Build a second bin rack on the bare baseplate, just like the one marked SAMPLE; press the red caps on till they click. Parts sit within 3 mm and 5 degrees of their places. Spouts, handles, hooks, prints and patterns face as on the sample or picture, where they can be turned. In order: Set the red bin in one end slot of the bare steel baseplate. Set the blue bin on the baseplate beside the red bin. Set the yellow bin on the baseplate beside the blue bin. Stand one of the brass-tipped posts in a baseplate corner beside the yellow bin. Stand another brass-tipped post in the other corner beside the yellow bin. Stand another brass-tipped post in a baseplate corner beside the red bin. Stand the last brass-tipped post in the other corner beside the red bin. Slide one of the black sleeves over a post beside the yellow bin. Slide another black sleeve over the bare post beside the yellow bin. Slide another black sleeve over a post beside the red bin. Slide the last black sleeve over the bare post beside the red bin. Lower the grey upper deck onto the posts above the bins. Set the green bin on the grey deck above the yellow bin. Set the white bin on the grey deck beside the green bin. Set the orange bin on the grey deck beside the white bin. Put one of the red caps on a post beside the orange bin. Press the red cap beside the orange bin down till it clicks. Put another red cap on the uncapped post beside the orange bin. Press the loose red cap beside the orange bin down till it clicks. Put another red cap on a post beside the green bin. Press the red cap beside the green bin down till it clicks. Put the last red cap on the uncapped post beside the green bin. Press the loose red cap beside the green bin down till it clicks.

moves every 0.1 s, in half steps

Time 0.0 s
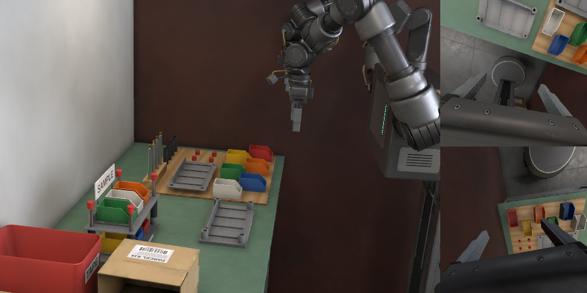C519 R572634810500600500493500400110e633540805 L563635683500600500507500600110e589532630

hold
R500496500 L500496500
R500490500e500490500 L500490500e500490500
R500478500e500478500 L500478500e500478500
R502466499e498466501 L502466499e498464501
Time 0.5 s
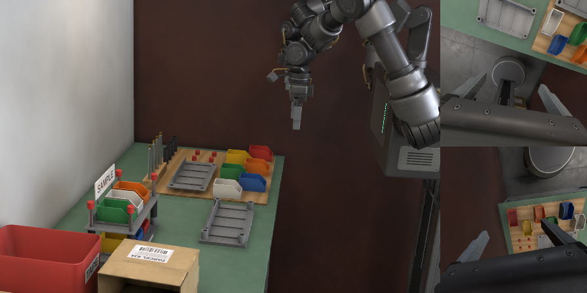C519 R572632810500600500493500400110e633538805 L563632683500600500507500600110e590530630

R502458499e500458500 L502458499e500458500
R502448499e502452499 L500448500e503452498
R500442500e504450495 L500442500e505450497
R500448500e501452497 L500448500e503452498
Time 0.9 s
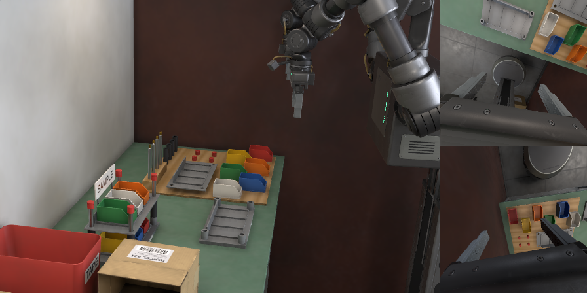C519 R572622810500600500493500400110e633529804 L563622683500600500507500600110e590521629

R499454498e500454500 L500454500e500454500
R500456500e498456501 L499458498e498456501
R500454500e500456500 L500456500e499456498
R500456500e500456500 L500456500e500456500
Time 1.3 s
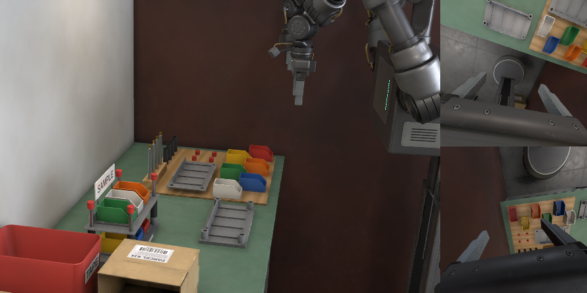C519 R572613810500600500493500400110e633520804 L563613683500600500507500600110e590512629

R499456498e500456500 L502456499e500456500
R500458500e498456501 L501458497e500456500
R500456500e500456500 L500456500e500456500
R500454500e502456499 L500454500e500456500
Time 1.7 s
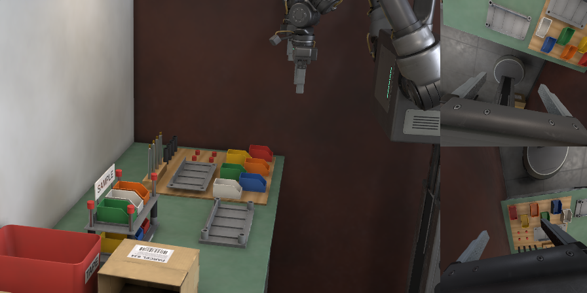C519 R572604810500600500493500400110e633511804 L563604683500600500507500600110e590503629

R500456500e500456500 L500456500e500456500
R502456499e500456500 L500456500e498456501
R502458499e498456501 L500458500e498456501
R500456500e500456500 L500456500e500456500
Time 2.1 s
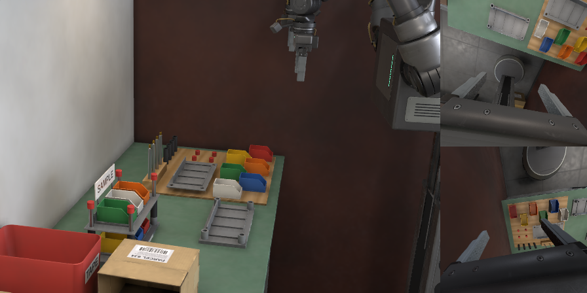C519 R572595810500600500493500400110e633502804 L563595683500600500507500600110e590494629

R500454500e500456500 L500456500e500456500
R500458500e500458500 L502458499e500458500
R499456498e500456500 L502456499e500456500
R500458500e498456501 L500458500e500456500
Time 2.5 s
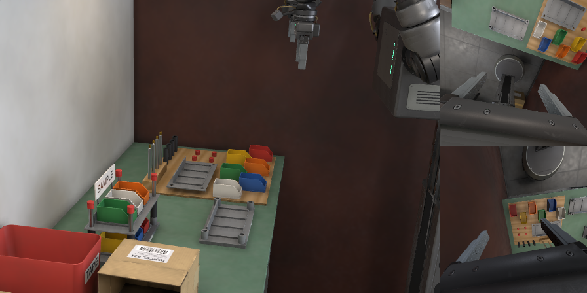C519 R572587810500600500493500400110e633493804 L564587683500600500507500600110e590485629

R502462499e498458504 L500462500e497458502
R502472499e497466507 L499472498e492464503
R500484500e498480504 L499484498e494478502
L500494500
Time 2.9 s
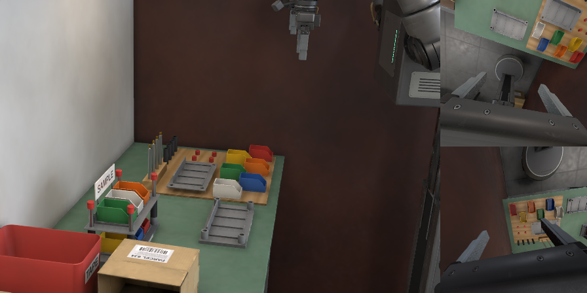C519 R572580810500600500493500400110e633486805 L563581683500600500507500600110e589478630

R500500500
hold
hold
hold
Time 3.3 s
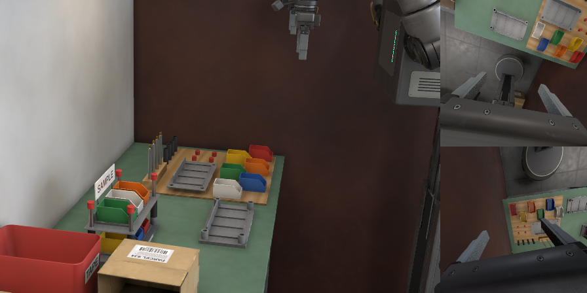C519 R572581810500600500493500400110e633486805 L563581683500600500507500600110e589478630

B508500507
B524500519
R492500498 B540501533
L479506495 B548502541
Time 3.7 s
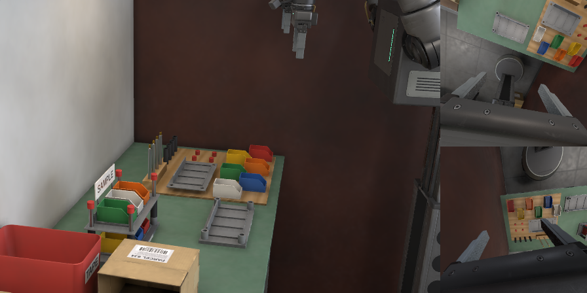C519 R561580807499600500497500400110e619486804 L558579679499600500503500600110e583478627

B548502541
B539501532
B522500517
R529492504 L528490505 B507500510
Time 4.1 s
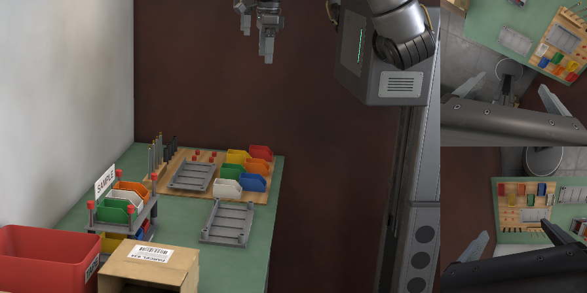C519 R525581796502600500507500400110e591486800 L534582668502600500493500600110e573478620

B500500516
R542492508 B498500532
L527494501 B499500549
L498500490 B499500562
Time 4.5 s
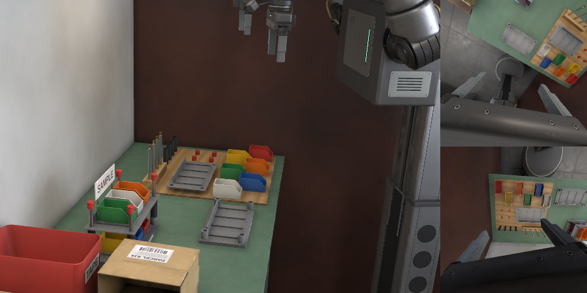C519 R525580790499600499515499401110e584486797 L545579664499600499486500599110e579477615

R467506484 B500500570
R458514485 B501500574
B502500574
B501500569
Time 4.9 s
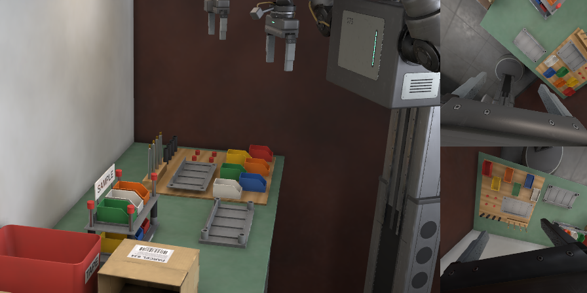C519 R498582761501600500535500406110e558486782 L543582641501600500465500594110e592478604

B499500561
B499500549
B499500535
R491504501 B500500517
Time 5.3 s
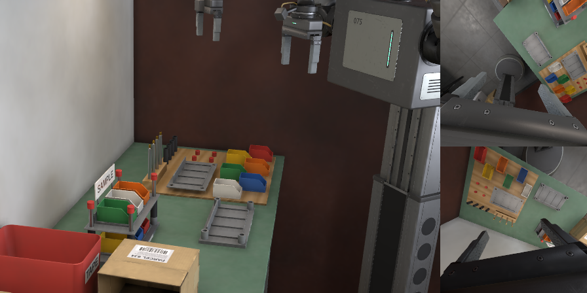C519 R493579741499600500548500412110e544486770 L555580630499600500452500588110e603478599

hold
R493504507 L490502507
hold
hold
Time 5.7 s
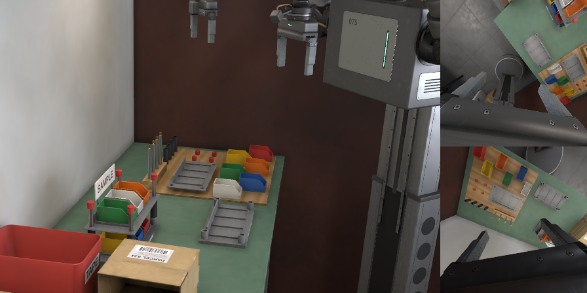C519 R489581741500600500549500413110e544486769 L552581630500600500451500587110e604478599

hold
L501500494
hold
hold
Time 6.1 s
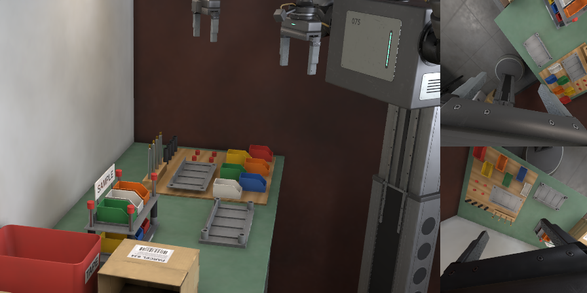C519 R491580740500600500549500413110e544486770 L553581629500600500451500587110e604478599

hold
L504498502
hold
R502498503
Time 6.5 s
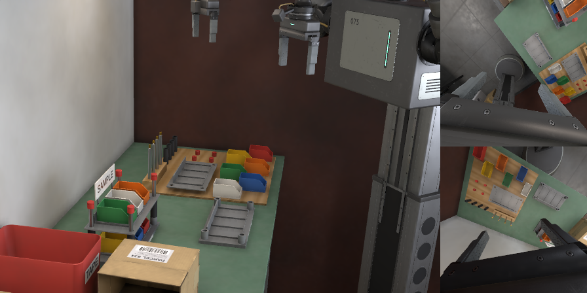C519 R490580741500600500549500413110e544486769 L553580630500600500451500587110e604478599

R498502511498496501500
R494508526498492501500
R494512543496490501500
R496516557494486502500 L499500503
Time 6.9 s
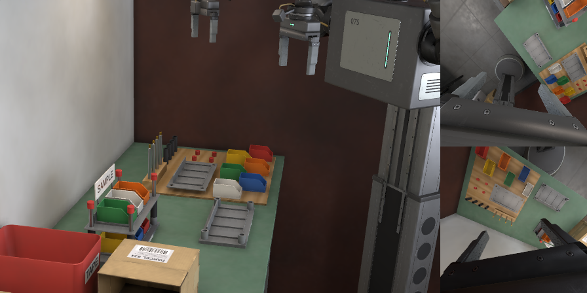C519 R490582745500600498553499415110e545488773 L553581629500600500451500587110e604478599

R498522567492482503500
R503530574494478502500
R505542581494476502500
R511552585492472503500e517548566
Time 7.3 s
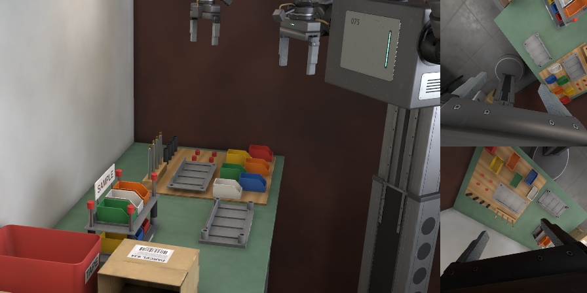C519 R490588760499600493564495424110e548493783 L553581629500600500451500587110e604478599

R517564588491466501500e517558571
R524578588490462500500e515566570
R531590583490458500500e513570564
R539600573490454500500e511576561
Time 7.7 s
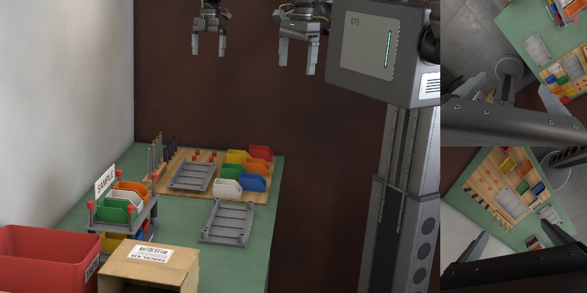C519 R495603777501599485581491443110e552506797 L553581629500600500451500587110e604478599

R546610563490450500500e507582556
R553614548489446498500e503586549
R557618536489442498500e497588541
R558620523488438496500e492588535
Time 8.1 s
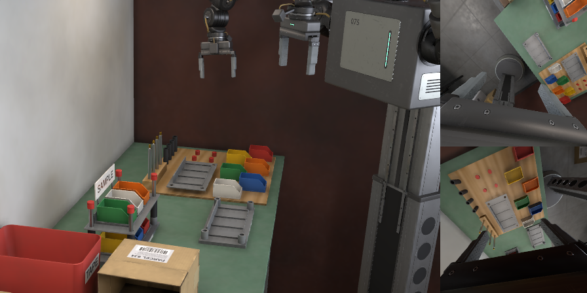C519 R505626788508597479596487477110e553523808 L553581629500600500451500587110e604478599

R560618512488436496500e487588526
R560612502486436497500e483584517
R560606495484436499500e485582513
R556598490484436499500e479576505
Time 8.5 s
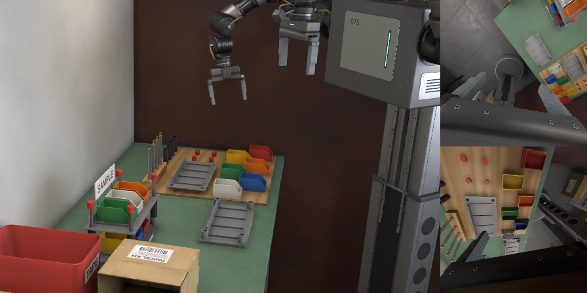C519 R517649789521595475596485522110e550541812 L553581629500600500451500587110e604478599

R551586486486438497500e474568498
R547576487486442497500e474562494
R540562487487448499500e479550495
R535554488487452499500e479544490
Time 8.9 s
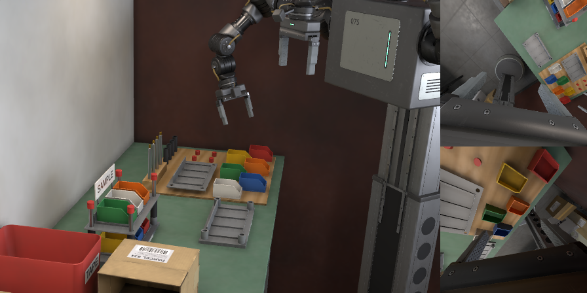C519 R526665786532592476579488560110e545553811 L553581629500600500451500587110e604478599

R529544489490458500500e482538491
R524534493492466498500
R517524493493474500500
R512516496494482499500
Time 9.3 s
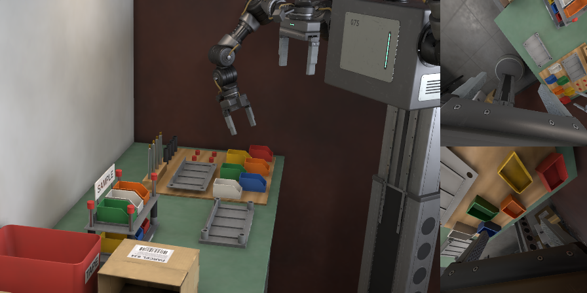C519 R531672784538590479562493578110e542560810 L553581629500600500451500587110e604478599

R506508498
hold
R502500499500500500500
hold
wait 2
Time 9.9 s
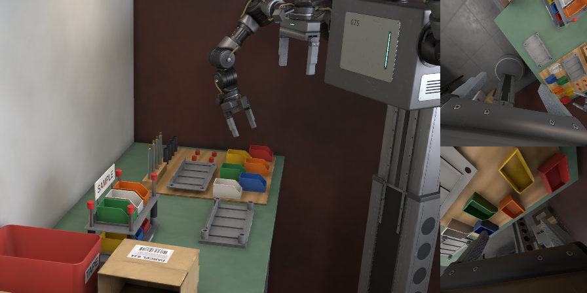C519 R532673784539590479559493581110e541561809 L553581629500600500451500587110e604478599

R495500496500498500500 B500500498
R494500495 L499500503 B500500495
R493500493500498500500 L496500505500502500500 B500500490
R493498493500498500500 L494500509500504500500 B500500485
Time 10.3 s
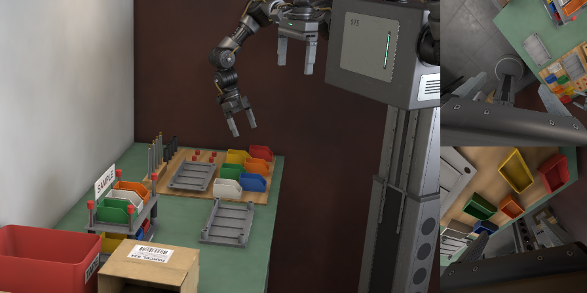C519 R533673784539590479559493580110e542561810 L551581631500600500453500589110e603479600

R489500488 L492500513500504500500 B500500482
R484500484500496500500 L495500513500504500500 B500500480
R480500478500494500500 L497500509 B500500479
R476500476500492500500 L496500505500502500500 B500500478
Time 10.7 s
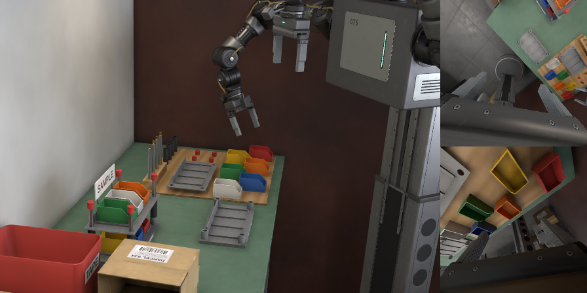C519 R535673787538590478561493579110e547564814 L548581639500600500461500592110e598479603

R475500474500492500500 B500500479
R473500472500492500500 B500500480
R473498472500492500500e480512485 L502498496 B500500483
R475500474500494500500e474510484 L504498495500498500500 B500500487
